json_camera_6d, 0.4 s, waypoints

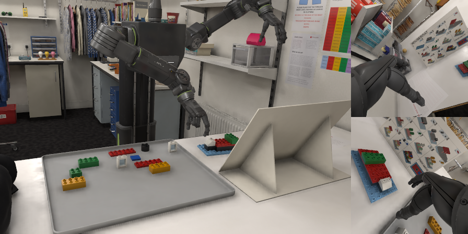R 82 50 1141, -5 96 29, 73 23 -65, 74, tips 12 -4 104, 20 82 105, 5 82 105, -8 34 55, -18 33 50. L 402 -324 1283, -5 96 29, -59 -26 76, 81, tips 13 10 103, 18 -89 104, 3 -89 105, -11 -90 102, -24 -88 86. Base. Camera 471, 5 -95 -29
{"right": {"position": [0.082, 0.050, 1.141], "rotation": [0.684, -0.184, 0.706, 0.728, 0.232, -0.645], "gripper": 0.074, "thumb": [0.012, -0.004, 0.104], "index": [0.020, 0.082, 0.105], "middle": [0.005, 0.082, 0.105], "ring": [-0.008, 0.034, 0.055], "little": [-0.018, 0.033, 0.050]}, "left": {"position": [0.402, -0.324, 1.283], "rotation": [-0.804, 0.133, -0.579, -0.592, -0.263, 0.762], "gripper": 0.081, "thumb": [0.013, 0.010, 0.103], "index": [0.018, -0.089, 0.104], "middle": [0.003, -0.089, 0.105], "ring": [-0.011, -0.090, 0.102], "little": [-0.024, -0.088, 0.086]}, "base": [0.000, 0.000, 0.000]}

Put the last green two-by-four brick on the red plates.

{"right": {"position": [-0.075, 0.065, 1.080], "rotation": [0.277, -0.269, 0.922, 0.960, 0.129, -0.250], "gripper": 0.074, "thumb": [0.013, -0.004, 0.104], "index": [0.020, 0.082, 0.105], "middle": [0.005, 0.083, 0.105], "ring": [-0.009, 0.034, 0.055], "little": [-0.018, 0.033, 0.050]}, "left": {"position": [0.401, -0.324, 1.282], "rotation": [-0.804, 0.135, -0.579, -0.592, -0.264, 0.762], "gripper": 0.081, "thumb": [0.013, 0.010, 0.103], "index": [0.018, -0.089, 0.104], "middle": [0.003, -0.089, 0.105], "ring": [-0.011, -0.090, 0.102], "little": [-0.024, -0.088, 0.086]}, "base": [0.000, 0.000, 0.000]}
